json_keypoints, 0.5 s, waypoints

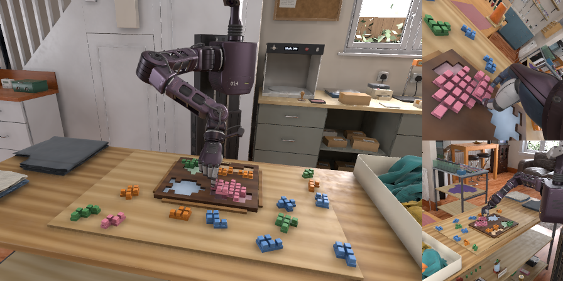R 504 -297 62, 0 1 -100, 82 -57 -1, 17, tips 12 19 104, 13 57 105, 6 38 52, -8 36 47, -18 35 43. Base. Camera 1087 -582 444, -85 39 -36, 41 91 3
{"arm": {"points": [504.9, -297.7, 181.6, 489.3, -286.3, 61.7, 519.4, -307.1, 61.4], "thumb": [12.4, 18.6, 104.3], "index": [12.7, 57.4, 104.9], "middle": [5.5, 38.3, 52.3], "ring": [-8.4, 35.9, 47.2], "little": [-18.3, 35.0, 43.2]}, "base": [0.0, 0.0, 0.000]}

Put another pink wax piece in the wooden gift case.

{"arm": {"points": [503.2, -298.5, 178.8, 494.5, -292.2, 58.8, 512.0, -304.2, 58.8], "thumb": [13.5, 29.8, 102.2], "index": [14.2, 47.2, 102.7], "middle": [5.5, 38.3, 52.2], "ring": [-8.5, 35.2, 47.7], "little": [-17.7, 34.1, 43.8]}, "base": [0.1, 0.1, 0.000]}
